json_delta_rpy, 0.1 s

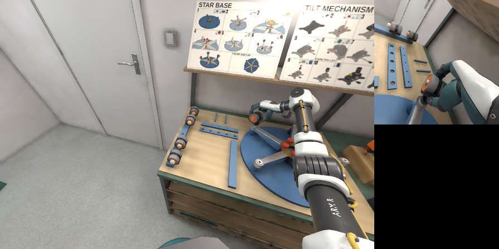R 615 -543 151, 26 12 -96, 87 40 28, 46, tips 15 16 124, 23 77 125, 8 77 125, -10 43 56, -22 42 51. Base. Head -13 35. Camera 139 -25 608, 72 -18 -67, -22 -98 2

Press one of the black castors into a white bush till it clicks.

{"arm": {"position": {"x": 0.1, "y": -0.2, "z": -3.0}, "grip": 0.33}}
